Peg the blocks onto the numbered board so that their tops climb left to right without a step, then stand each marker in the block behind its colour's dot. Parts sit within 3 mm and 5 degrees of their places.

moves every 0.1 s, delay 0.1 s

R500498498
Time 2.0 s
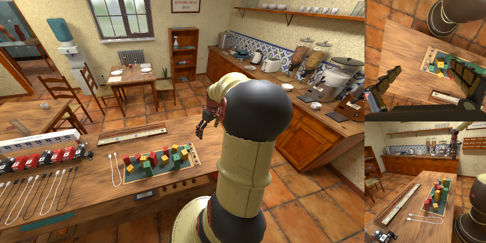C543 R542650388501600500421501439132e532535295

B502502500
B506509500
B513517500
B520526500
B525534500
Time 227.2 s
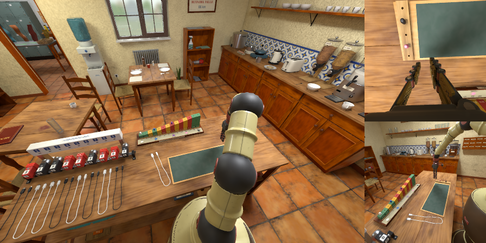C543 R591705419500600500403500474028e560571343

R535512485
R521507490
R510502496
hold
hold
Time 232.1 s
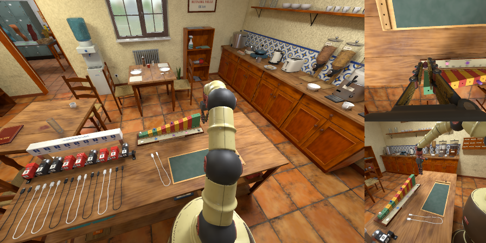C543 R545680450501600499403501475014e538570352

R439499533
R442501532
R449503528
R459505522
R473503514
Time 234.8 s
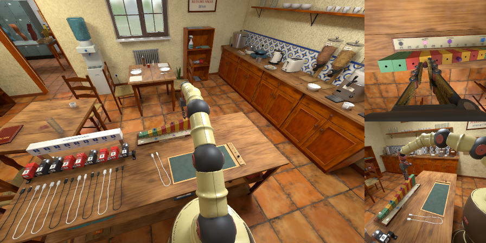C543 R510687471501600500403501475014e520593368

R500505498
R500502498
R500500498
hold
hold
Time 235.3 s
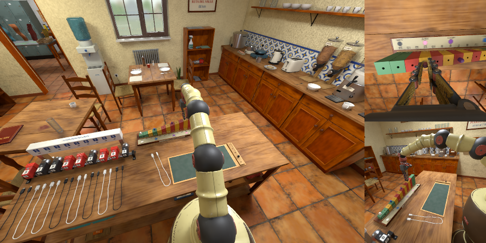C543 R510690471501600500403501475014e520594369

R500498498500500500514
hold
hold
hold
hold
hold
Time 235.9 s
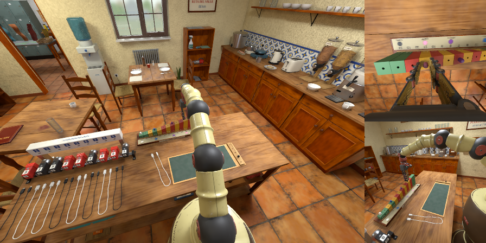C543 R510691471501600500403501475028e520594369

R500496498
R500492498
R500486498
R502479497
R509476491
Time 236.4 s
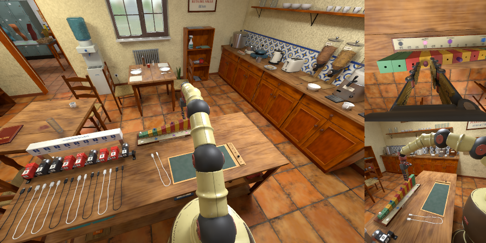C543 R510687471501600500403501475028e520593368

R521477482
R535481472
R547486464
R555492458
R557496455
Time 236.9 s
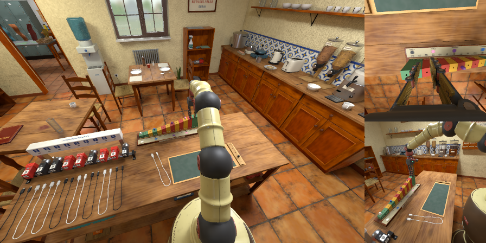C543 R527678458500600501403501475028e527578359

R557499455
R557501456
R558506456
R558513455
R558522455
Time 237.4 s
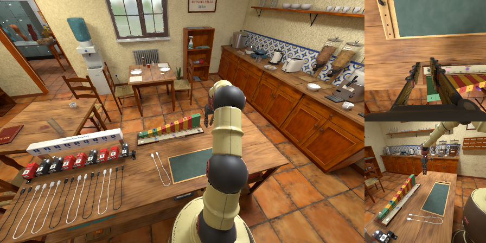C543 R558680435500600501403500475028e541563343

R558528455
R558533455
R558534455
R558534455
R557533456
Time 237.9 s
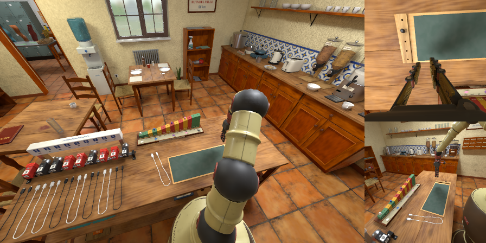C543 R589698411500600500403500475028e555562336

R553529459
R545525464
R533518474
R520510484
R509503493
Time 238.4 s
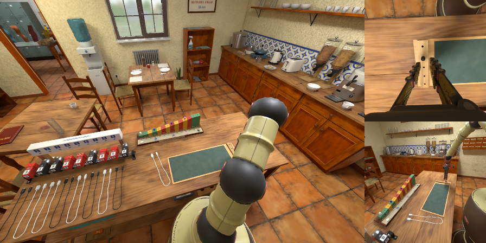C543 R611712394500600500403500475028e570568332

R503500497
hold
hold
hold
R500498499500499500500
R499498500
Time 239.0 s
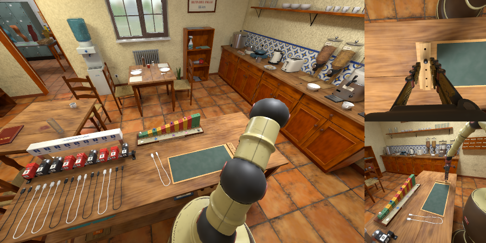C543 R613712392501600500403501475028e571568332

R499499500
hold
hold
hold
R500503498
R500508499
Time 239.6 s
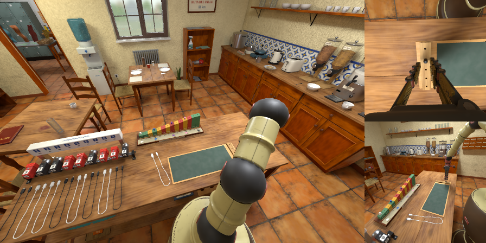C543 R613712393501600500403501474028e571568332

R500513499
R500515499
R499514498
R499511498
R500507498
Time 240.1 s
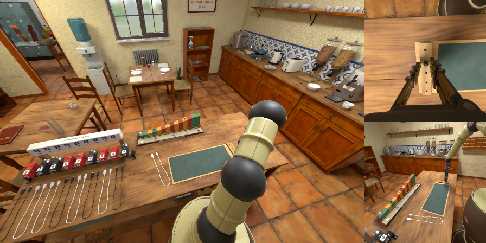C543 R613720393500600500403500474028e573573335

R500503499
hold
hold
hold
R500498498500501500472
hold
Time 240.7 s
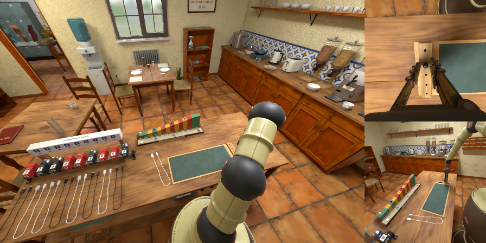C543 R613722393501600500403500474028e574574336

hold
hold
hold
hold
hold
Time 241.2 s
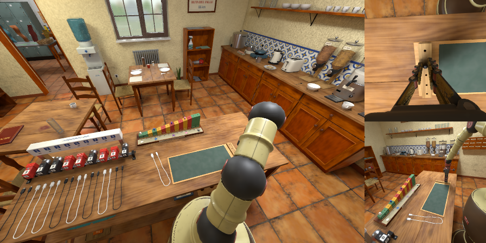C543 R613722393500600500403500475015e574574336

hold
hold
hold
R500494499
R500487499
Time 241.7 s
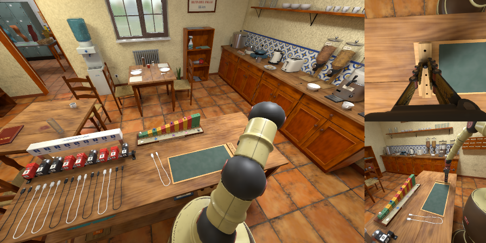C543 R613722393500600500403500475014e574574336

R500476499
R499468499
R497463501
R494462505
R486461517
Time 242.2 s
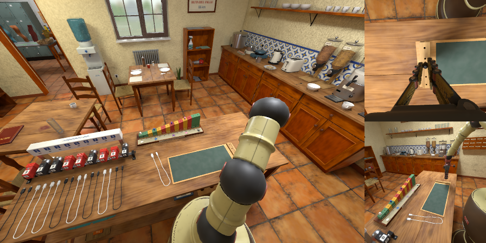C543 R612708394501600500403501475014e570567331

R474461529
R463461541
R457462548
R454463551
R454465551
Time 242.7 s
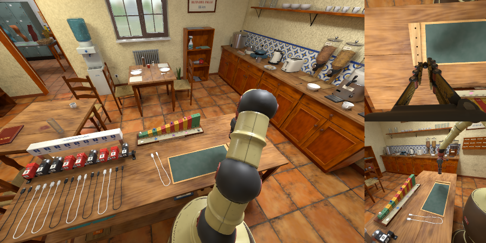C543 R596688413501600499403501475014e560561333

R454472551
R454479552
R453487552
R453493552
R453498552
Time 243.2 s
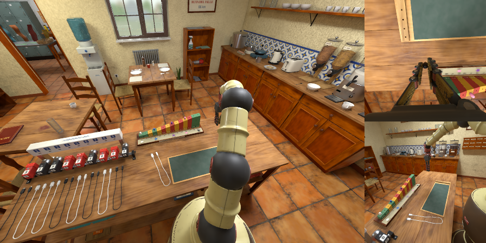C543 R571676442501600499403501475014e549566346

R453499551
R454499550
R456499549
R462499542
R469499534
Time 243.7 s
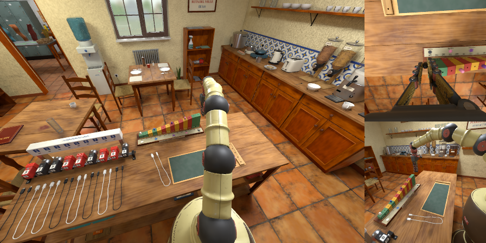C543 R547676469501600499403501475014e539586364

R480499522
R489499511501501501500
hold
hold
R500499497
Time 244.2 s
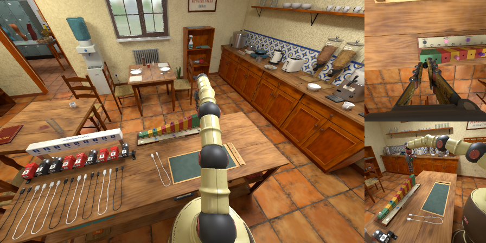C543 R539676478500600500403500476014e535601373

hold
hold
R500503497
R500506496
R500508496
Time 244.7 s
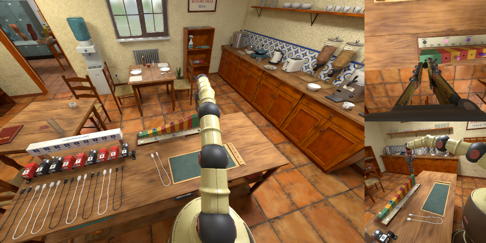C543 R539678478500600500403500476014e535601373

R499507497
R499506498
R500505498
R500506497
R500506497
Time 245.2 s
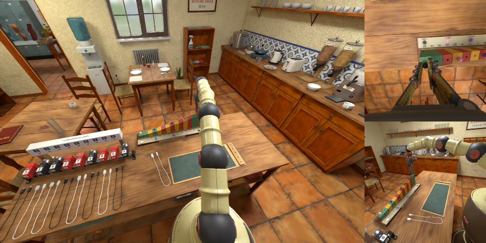C543 R539682478500600500403500476014e534602373

R500505497
R500503497
hold
hold
R500500497500500500516
hold
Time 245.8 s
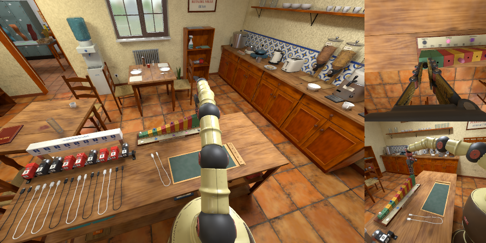C543 R539684478500600500403500476014e535603373

hold
hold
hold
hold
hold
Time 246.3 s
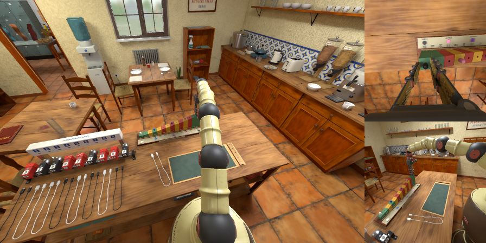C543 R539685478500600500403500476030e535603373

hold
R500495498
R500489498
R500477498
R499464497
R499457495
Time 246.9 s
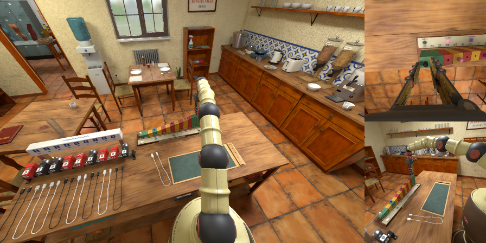C543 R539681478500600500403500476030e535602373

R499457493
R500464493
R500473494
R500485495
R500492496
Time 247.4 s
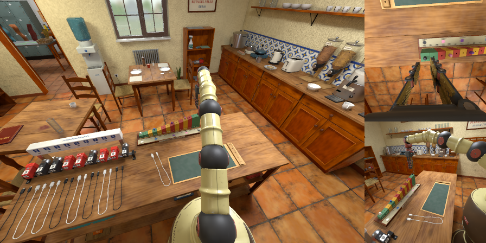C543 R539662477500600500403500476030e534596371

hold
hold
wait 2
R499498496
R499499494
hold
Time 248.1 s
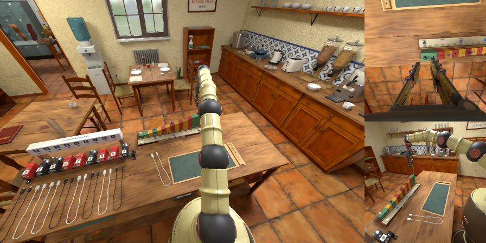C543 R539660477500600500403500476030e534596371

hold
R500497497
hold
R500498497
hold
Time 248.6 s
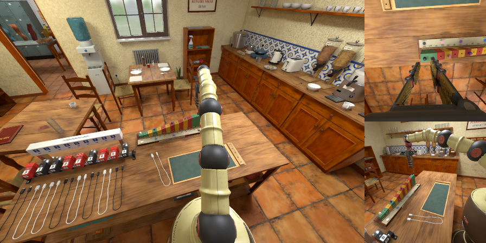C543 R539660476500600500403500476030e534594370

hold
hold
hold
hold
hold
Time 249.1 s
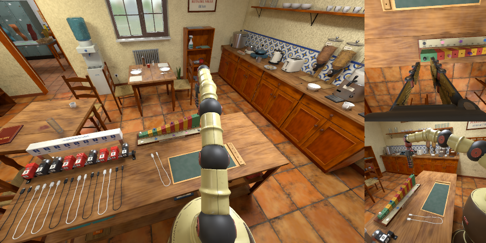C543 R539660476500600500403500476030e534594370

done
